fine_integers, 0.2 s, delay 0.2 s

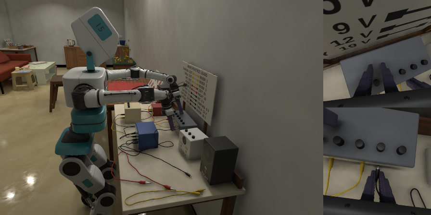R 580 -8 51, 27 1 -96, 3 -100 0, 11. L 676 113 119, 28 -26 -92, -17 -96 22, 23. Base. Camera 236 -1223 696, 20 91 -36, 98 -19 4
57963,-753,5112,-31049,-482,-4341,1055,67612,11279,11912,28579,-1994,4448,2277,0,0,0

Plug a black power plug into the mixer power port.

59795,-677,5003,-31048,-491,-4474,23,67467,11236,10511,28600,-2008,4341,2300,-25,-10,-7
